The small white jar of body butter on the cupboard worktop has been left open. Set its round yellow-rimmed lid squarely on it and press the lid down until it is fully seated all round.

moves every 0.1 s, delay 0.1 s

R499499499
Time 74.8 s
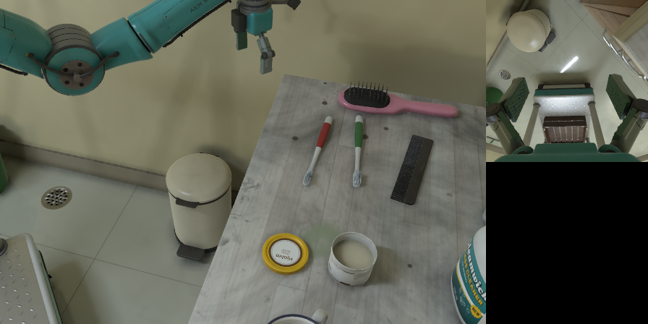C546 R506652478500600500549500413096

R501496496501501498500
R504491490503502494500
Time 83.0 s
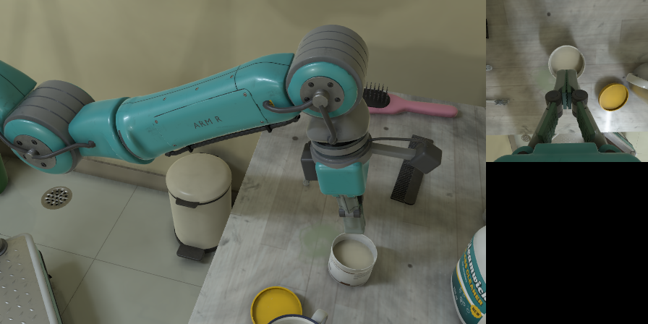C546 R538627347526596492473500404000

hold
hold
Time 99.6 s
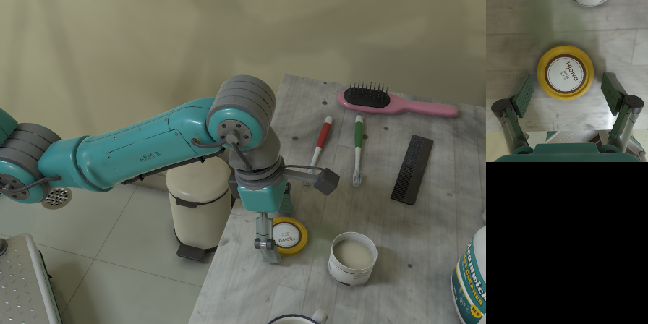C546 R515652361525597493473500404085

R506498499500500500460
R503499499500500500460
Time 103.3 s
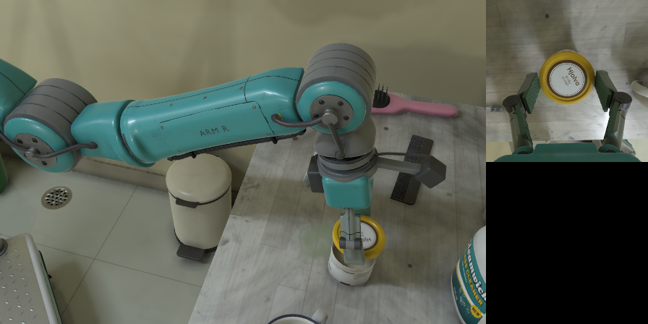C546 R540632346525597493473500404071

R499512501
R499511501
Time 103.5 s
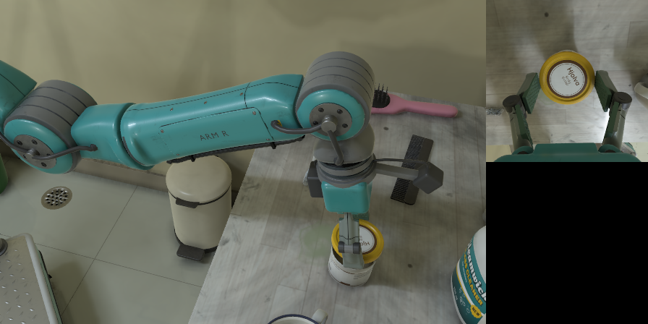C546 R540635347525597493473500404071

R499509501
R499508500
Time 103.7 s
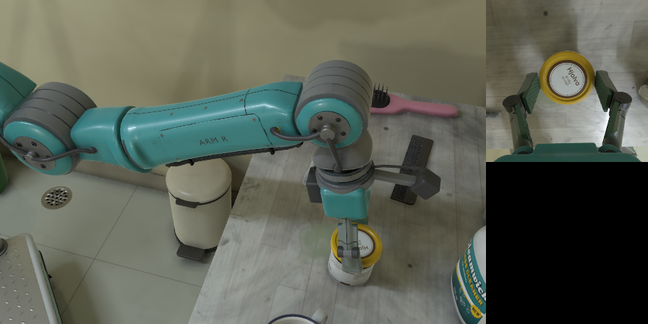C546 R540638347525597493473500404071

R498506500
R498505500
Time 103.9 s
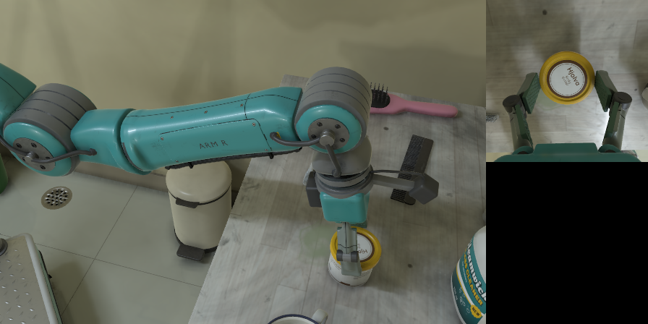C546 R540640347525597493473500404071

hold
hold
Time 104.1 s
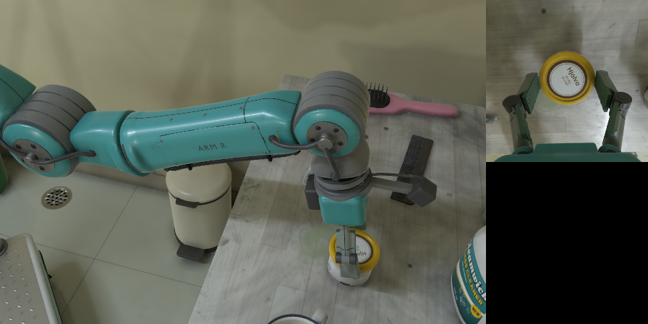C546 R540641347525597493473500404071

R499499500
R499498500
R498497501
R497497501
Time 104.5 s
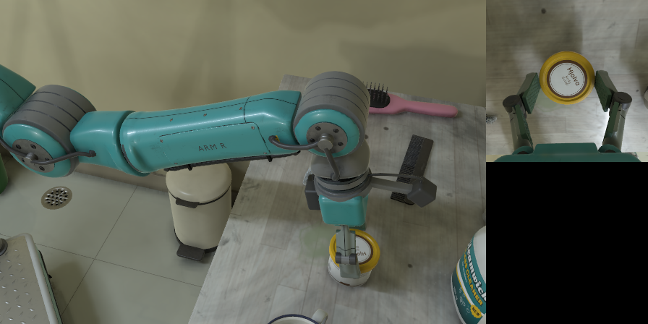C546 R540641347525597493473500404071

hold
R499499500
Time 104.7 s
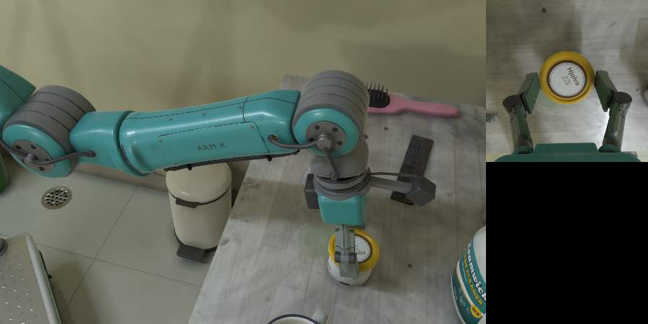C546 R539640347525597493473500404071

R499499500
R499499500
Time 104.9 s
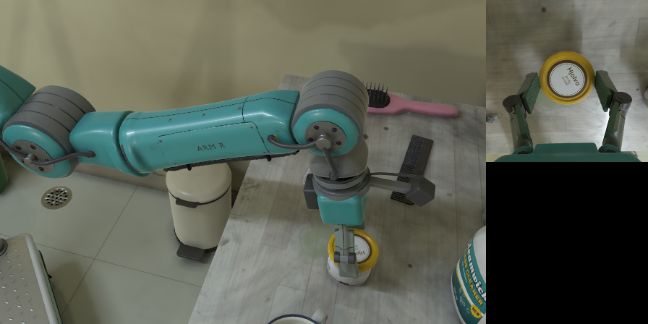C546 R539641347525597493473500404071

hold
R498500500
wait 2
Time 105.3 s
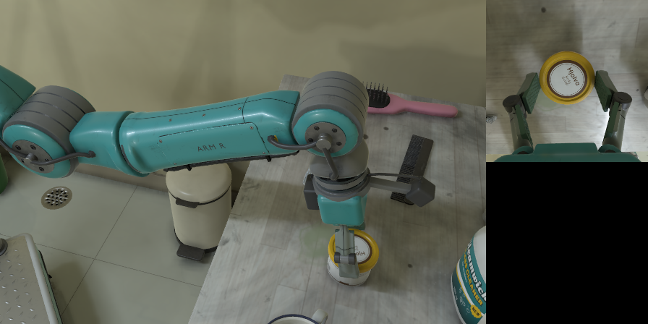C546 R539641347525597493473500404071

hold
R499504501
R499508501
R499512501
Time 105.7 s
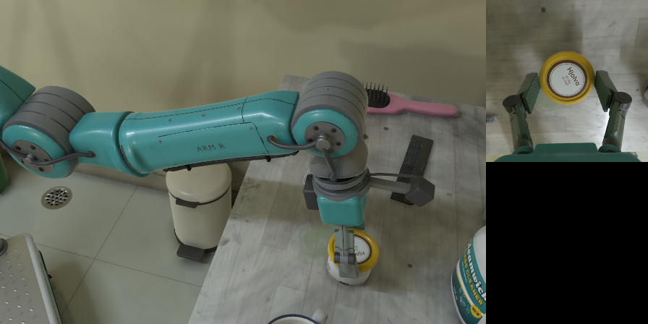C546 R539641347525596493473500404071

R498515500
R498515500
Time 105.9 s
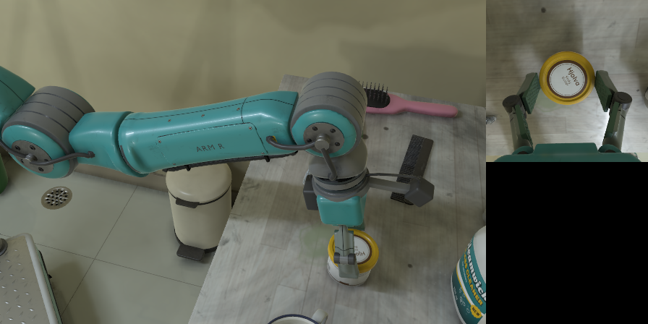C546 R539641347526596492473499404071

R498516500
hold
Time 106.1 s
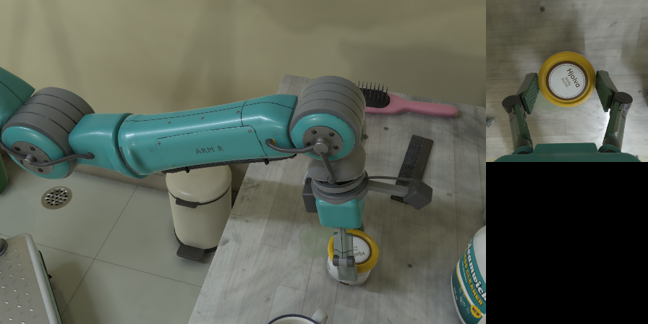C546 R539643347525596492473500404071

hold
hold
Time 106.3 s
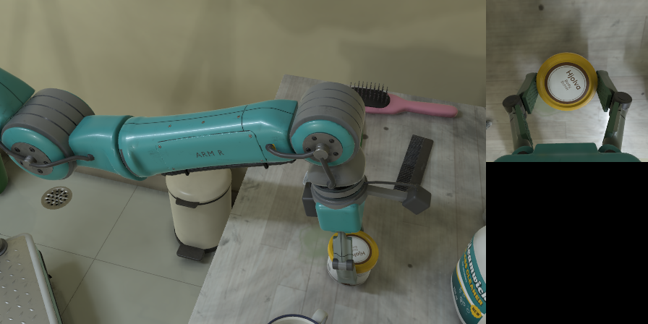C546 R539644347525596493473500404070

R498499500
R498494500
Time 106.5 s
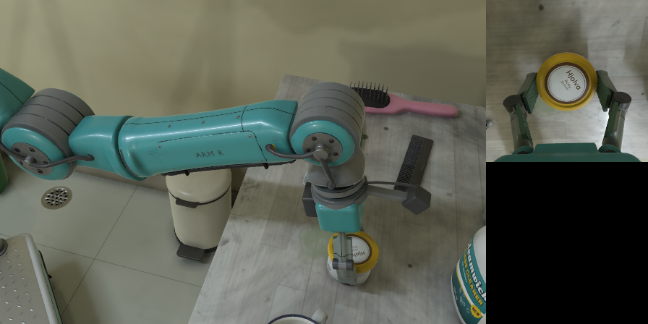C546 R539644347525596493473500404070

R499493500
hold
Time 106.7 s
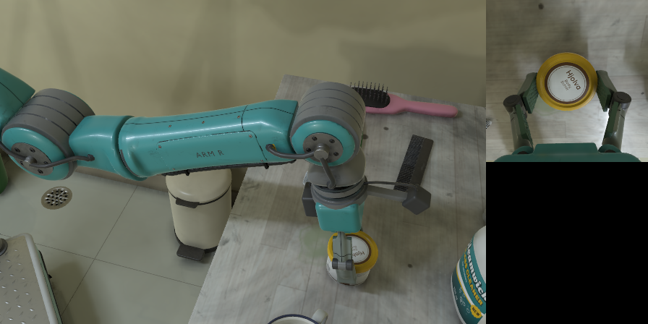C546 R539644347525597493473500404070

R499497501
hold
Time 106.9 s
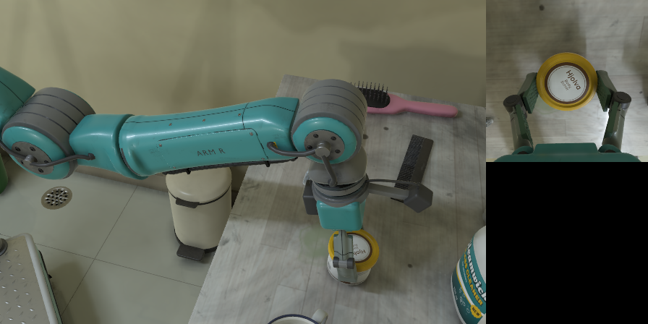C546 R539643347525597493473500404070

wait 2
R499501500
R499503500500500500516
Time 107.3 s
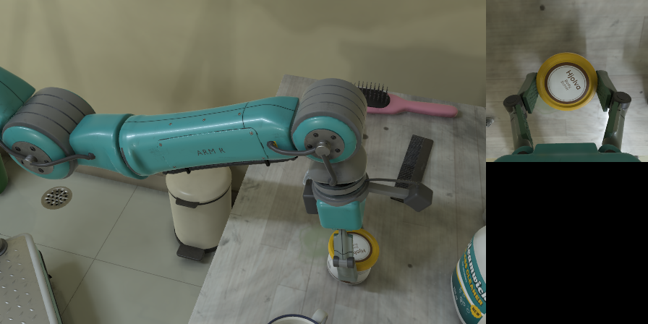C546 R539643347525597493473500404070

R498502500
hold
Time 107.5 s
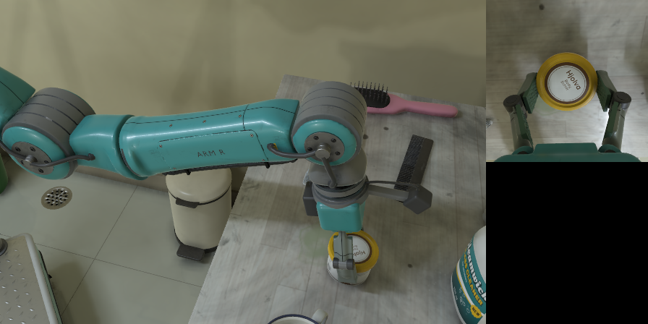C546 R539644347525597493473500404070

hold
hold
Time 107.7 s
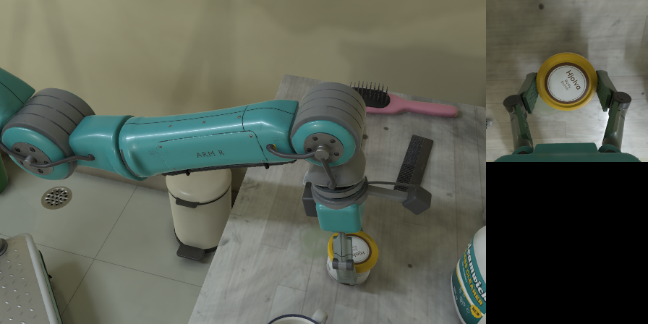C546 R539644347525597493473500404072

hold
R499497500
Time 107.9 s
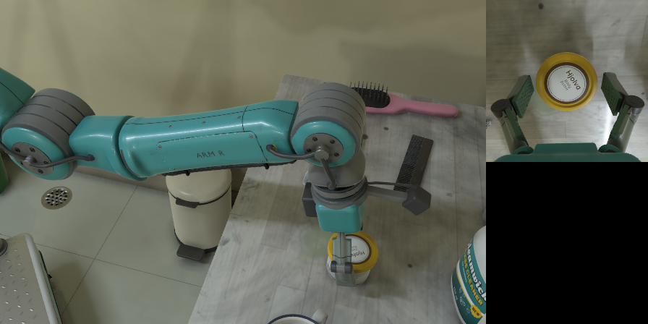C546 R539644347525597493473500404086

R497488501
R494477502
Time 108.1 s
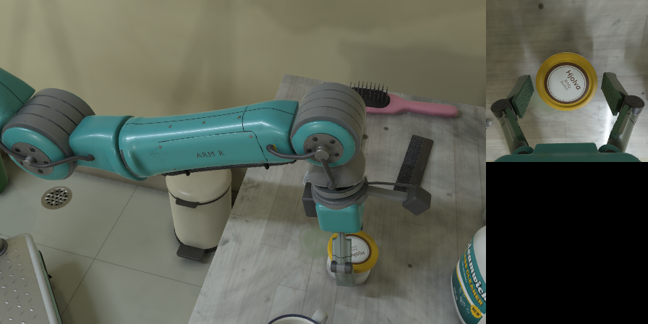C546 R539644347525597493473500404086

R492467502
R491462502500500500510
